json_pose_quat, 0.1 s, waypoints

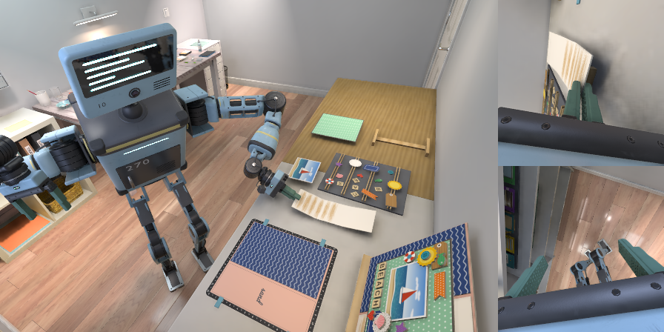R 301 -338 246, 22 13 -97, -48 -85 -22, 110. L 540 418 31, 79 44 -43, -37 -21 -90, 5. Base. Camera 1102 -103 819, -67 38 -63, 54 84 -7
{"right": {"position": [0.301, -0.338, 0.246], "rotation": [0.090, -0.957, 0.260, -0.088], "gripper": 0.110}, "left": {"position": [0.540, 0.418, 0.031], "rotation": [0.461, -0.731, 0.424, -0.271], "gripper": 0.005}, "base": [0.000, 0.000, 0.000]}

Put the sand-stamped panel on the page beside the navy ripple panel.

{"right": {"position": [0.302, -0.338, 0.246], "rotation": [0.091, -0.959, 0.252, -0.089]}, "left": {"position": [0.540, 0.418, 0.034], "rotation": [0.454, -0.735, 0.427, -0.268], "gripper": 0.003}, "base": [0.000, 0.001, 0.000]}
